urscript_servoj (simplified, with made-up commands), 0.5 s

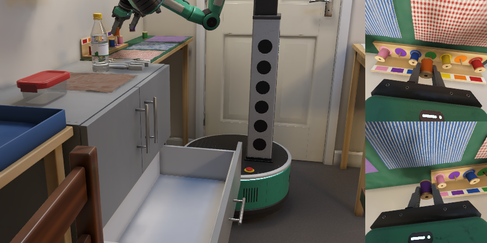R joints 16 6 -28 108 1 -93 25, 580 -105 900, 47 2 -88, -5 100 -1, 29. L joints 45 32 -68 106 29 -80 60, 595 113 899, 46 -5 -88, 9 100 -1, 29. Torso joints 748. Base. Camera -172 2040 1127, 21 -92 -32, -98 -22 0
right: servoj([0.2718, 0.1126, -0.4833, 1.8829, 0.0156, -1.6300, 0.4449])
right: rq_move(188)
left: servoj([0.7823, 0.5655, -1.1848, 1.8490, 0.5049, -1.3986, 1.0547])
left: rq_move(188)
set_torso([0.748])
set_base([0.000, 0.000, 0.0000])

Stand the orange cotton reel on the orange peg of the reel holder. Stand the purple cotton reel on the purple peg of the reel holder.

right: servoj([0.3459, -0.0318, -0.5871, 1.7188, -0.0801, -1.5971, 0.5095])
right: rq_move(200)
left: servoj([0.7567, 0.7496, -1.1329, 1.8571, 0.5710, -1.3046, 1.0284])
left: rq_move(200)
